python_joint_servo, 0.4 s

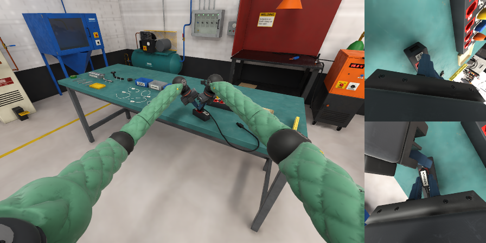R joints 77 -9 -64 39 -112 72 -19, 1030 275 77, 20 37 -91, 88 -48 0, 18. L joints 59 28 -32 61 -111 82 44, 1060 308 55, 30 -50 -81, 42 -70 58, 0. Torso joints 654. Camera 150 39 571, 77 32 -56, 38 -92 0
right.servo_j([1.345, -0.158, -1.124, 0.679, -1.955, 1.255, -0.330])
right.gripper.move(0.018)
left.servo_j([1.025, 0.485, -0.564, 1.062, -1.936, 1.427, 0.776])
left.gripper.move(0.000)
torso.move(0.654)

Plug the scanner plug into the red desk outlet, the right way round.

right.servo_j([1.341, -0.164, -1.127, 0.665, -1.956, 1.246, -0.337])
right.gripper.move(0.000)
left.servo_j([1.025, 0.483, -0.565, 1.054, -1.936, 1.425, 0.772])
